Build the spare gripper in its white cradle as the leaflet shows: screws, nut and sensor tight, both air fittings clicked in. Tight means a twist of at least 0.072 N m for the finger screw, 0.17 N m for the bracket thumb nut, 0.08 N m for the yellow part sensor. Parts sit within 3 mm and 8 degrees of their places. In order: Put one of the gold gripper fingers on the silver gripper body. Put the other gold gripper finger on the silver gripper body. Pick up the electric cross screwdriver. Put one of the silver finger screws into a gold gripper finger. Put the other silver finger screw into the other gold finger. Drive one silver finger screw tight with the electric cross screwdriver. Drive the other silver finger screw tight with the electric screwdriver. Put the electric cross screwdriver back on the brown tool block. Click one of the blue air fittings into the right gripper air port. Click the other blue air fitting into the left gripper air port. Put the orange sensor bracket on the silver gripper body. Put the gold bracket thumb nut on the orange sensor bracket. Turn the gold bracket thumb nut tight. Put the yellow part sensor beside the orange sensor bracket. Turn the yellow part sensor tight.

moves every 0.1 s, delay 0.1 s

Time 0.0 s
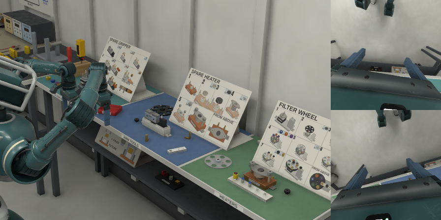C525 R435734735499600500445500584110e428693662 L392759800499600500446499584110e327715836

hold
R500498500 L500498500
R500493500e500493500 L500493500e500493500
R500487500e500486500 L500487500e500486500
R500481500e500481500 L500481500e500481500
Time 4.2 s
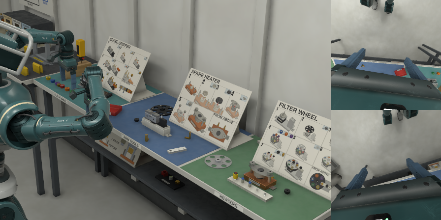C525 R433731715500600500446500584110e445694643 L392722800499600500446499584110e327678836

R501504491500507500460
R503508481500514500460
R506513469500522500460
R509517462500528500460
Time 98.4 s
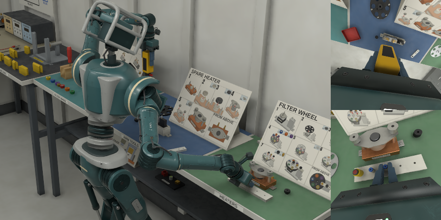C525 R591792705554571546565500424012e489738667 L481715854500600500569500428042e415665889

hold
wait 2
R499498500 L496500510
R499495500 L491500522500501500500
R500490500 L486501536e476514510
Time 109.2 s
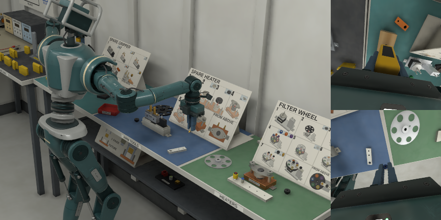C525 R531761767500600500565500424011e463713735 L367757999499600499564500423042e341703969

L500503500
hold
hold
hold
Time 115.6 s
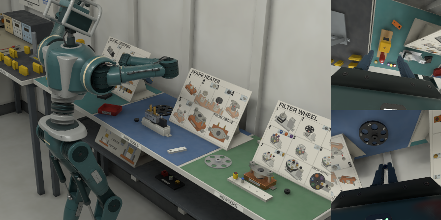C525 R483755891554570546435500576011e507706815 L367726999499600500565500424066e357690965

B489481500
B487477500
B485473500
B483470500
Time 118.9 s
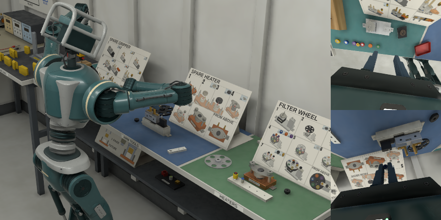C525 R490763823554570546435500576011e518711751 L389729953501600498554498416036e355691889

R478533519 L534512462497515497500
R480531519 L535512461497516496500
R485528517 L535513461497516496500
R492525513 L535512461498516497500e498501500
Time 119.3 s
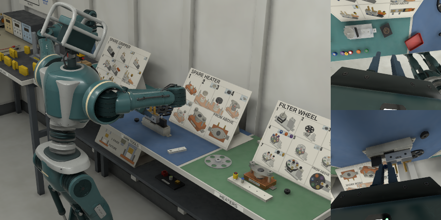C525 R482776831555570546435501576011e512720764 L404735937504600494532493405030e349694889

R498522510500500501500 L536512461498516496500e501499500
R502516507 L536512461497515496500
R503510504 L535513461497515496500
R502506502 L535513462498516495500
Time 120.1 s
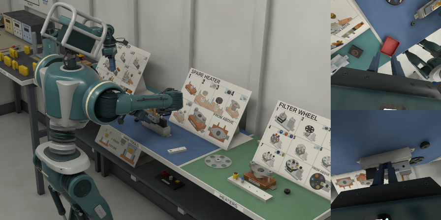C525 R482785834554571546435500576011e511724767 L437746901512598485481488403030e357694891

L535512462499516494500
L535513461499516495500
L535512462499515495500
L535512462500515494500
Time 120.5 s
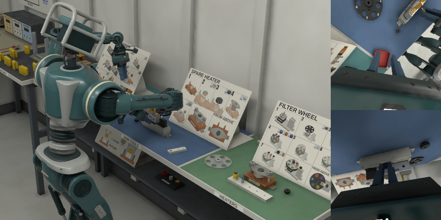C525 R482785834554571546435500576011e511724767 L453752884515597481457489410030e368693892

L535512462500515494500
L535513461500515494500e533501498
L535513462500515494500e534501496
L534512463500515494500e533504495
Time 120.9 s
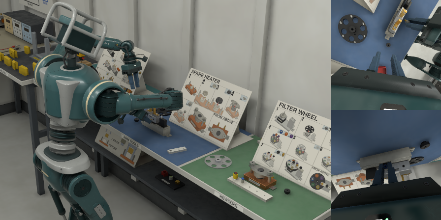C525 R482785834554571546435500576011e511724767 L469758867518596477437494423030e383694891

L534512462500515493500e535506493
L531510466500513494500
L523508474500509495500
L514505485500505497500
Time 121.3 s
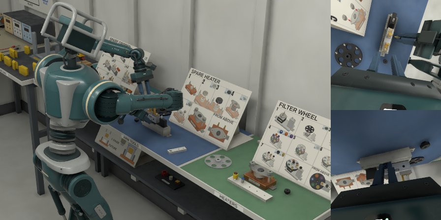C525 R482785834554571546435500576011e511724767 L481762854522594474424499435030e397697888

L506502494
L501500499500501499500
hold
L500500500500500500500
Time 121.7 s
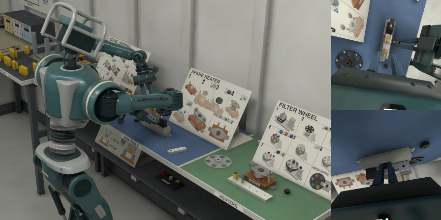C525 R482785834554571546435500576011e511724766 L481762853522594474423500436030e398697887

L500501500
L500503499
L500507498501500501500
L501510497
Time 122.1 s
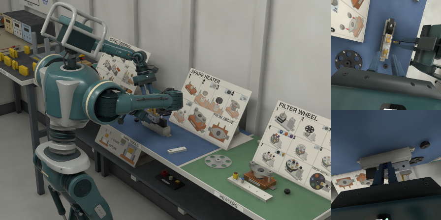C525 R482785834554571546435500576011e511724766 L481764852521594474423500436030e399698887

L502512497
L503514496
L503514497
L503512497
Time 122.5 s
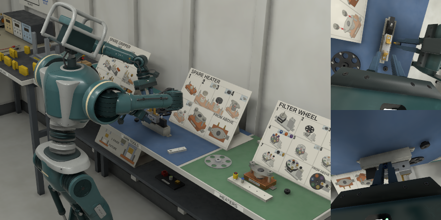C525 R482785834554571546435500576011e511724766 L483769851521594474423500436030e401700887

L502508498
L501506498
hold
L500501500
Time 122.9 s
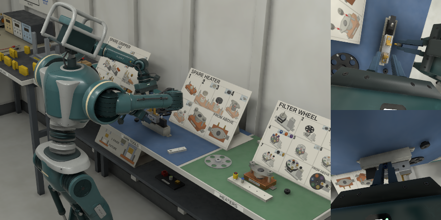C525 R482785834554571546435500576011e511724766 L483772850521594474423500436030e402702886

L500500500501500500470
hold
L500500500500500500500
hold
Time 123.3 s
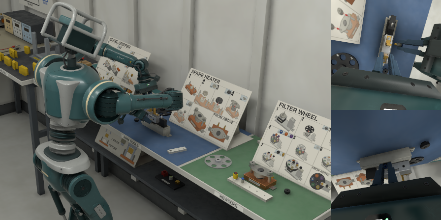C525 R482785834554571546435500576011e511724766 L483772850521595475423500436011e402701886

L500500500
hold
hold
L500501500
L500503500
L500504500
L500505500
L500506500
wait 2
R502500501
R503500503
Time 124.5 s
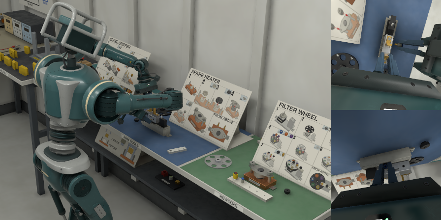C525 R482785834554570546435500576011e511724766 L483772850521594475423500436011e402702886

R504501504
R503501503500501501500
hold
hold
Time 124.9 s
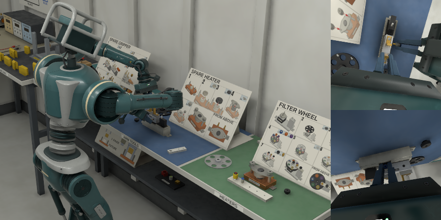C525 R483785835554571545436500577011e511724766 L483772850521594475423500436011e402702886

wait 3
R501500501499500500500
R502501502
R503501503
R504500503
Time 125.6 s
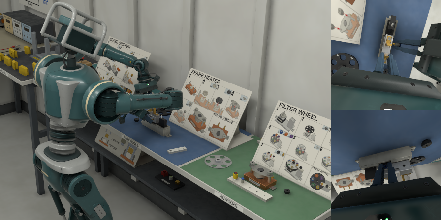C525 R484785836554571545436500577011e511724767 L483772850521594475423500436011e402702886

R504500503
R505501504
R505501505
R506501505
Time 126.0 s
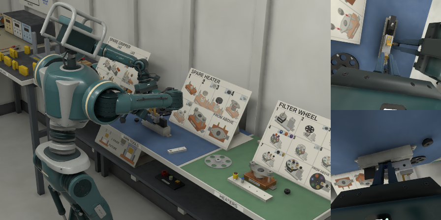C525 R485785837554572545436500577011e511724766 L483772850521594475423500436011e402702886

R507502506
R508502507
R509503508
R510503508
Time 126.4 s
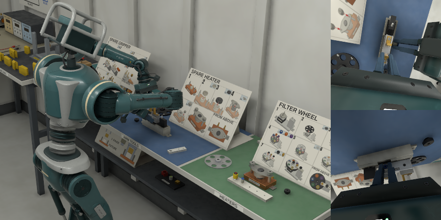C525 R486785837554572544436500577011e511723766 L483772850522594475423500436011e402702886

R508503507
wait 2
R508503506
R506503505
R504502503
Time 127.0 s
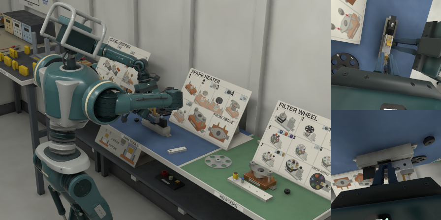C525 R486785838554572544436500577011e511723766 L483772850522594475423501436011e402702886

R503501501
R501500499
R500500498
R499500498500500500500
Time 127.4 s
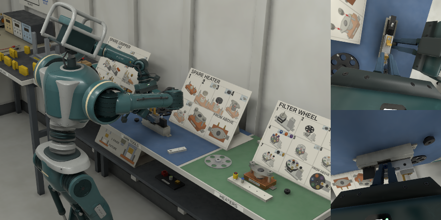C525 R486785838554571545436500576011e511723766 L483772850521594475423500436011e402702886

R498499497
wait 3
R499500498
hold
R500500499
R501500499500501500514
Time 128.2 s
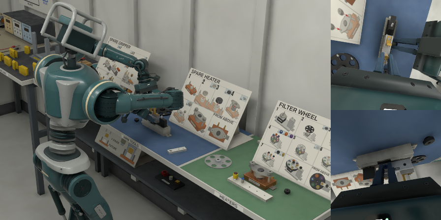C525 R486785838553571545435500576011e511723766 L483772850521594475423500436011e402702886

L500504500
L500503500
R499499499 L500501500
R497497498 L500500500500500500519
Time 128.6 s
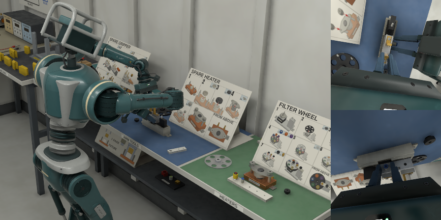C525 R486784837554571545436500577025e511723766 L483772850521594475423500436011e402702886

R495494496
R492491494 L500499500
R490486491 L499498500
R487483490 L499496501
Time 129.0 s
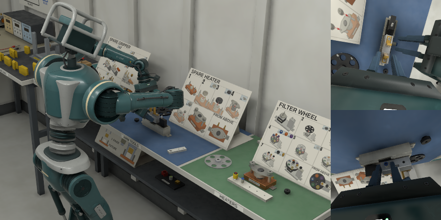C525 R482779834554571545436500577025e511722766 L483772850521594475423500436030e402702886

R488485490 L498492503
R491489492 L497488504
R496494496 L496483504
R498498499 L496480505e494487500
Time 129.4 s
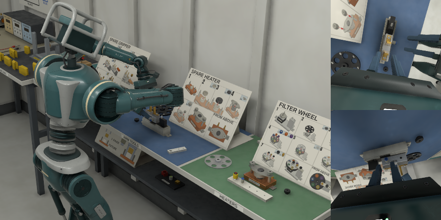C525 R479775831554571545436500577025e511719767 L482767852521594475423500436030e400699887

L496481505e494488500
L497486504
L498493502
hold
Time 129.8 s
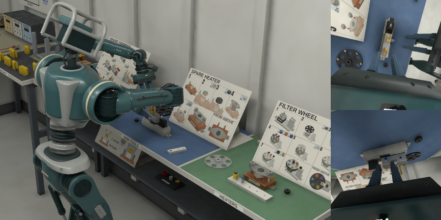C525 R479775831554571545436500577025e511719767 L481760853521594475423500436030e397696887

hold
hold
R507500492503504503500
R516500481507509506500
R524500470512515510500
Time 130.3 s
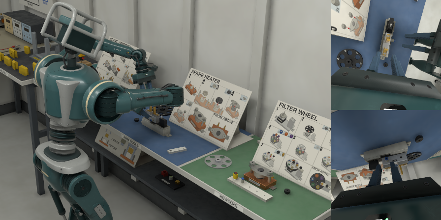C525 R481775829554571545440496580025e514720762 L480760853521594475423500436030e397696887

R530500462515519513500
R533501459516521513500
R534500458517522513500
R533500459517522513500
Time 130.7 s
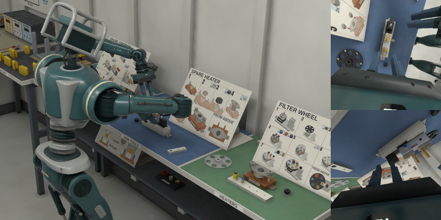C525 R496775810554571545473463589025e520724733 L481760853521594475423500436030e397696887

R533500459516521513500
R533500458516521514500
R533500458517521514500
R534501458517521513500
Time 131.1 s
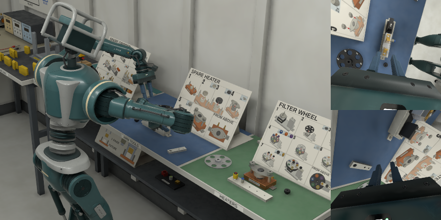C525 R509775794553571546507443582025e515723700 L481760853521594475423500436030e397696887

R534501458516521513500
R533500458516521514500
R533500459516521514500
R533500458516522513500
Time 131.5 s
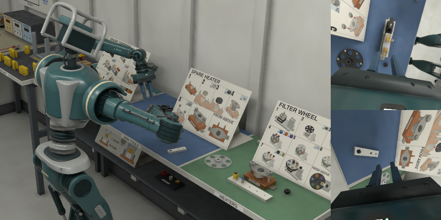C525 R525775773553571546548430553025e500716675 L481760853521594475423500436030e397696887

R534500458516522513500
R533501459516521514500
R533500458517521514500e470491479
R533500459517521513500
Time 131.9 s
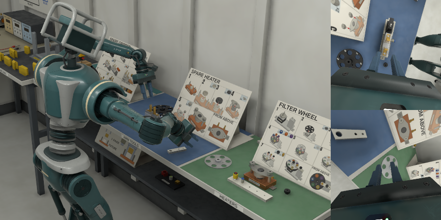C525 R540775754554571546574434514025e486710663 L481760853521594475423500436030e397696887

R533500459516521513500
R533500459516521514500
R533500459516521514500
R532500459516520513500
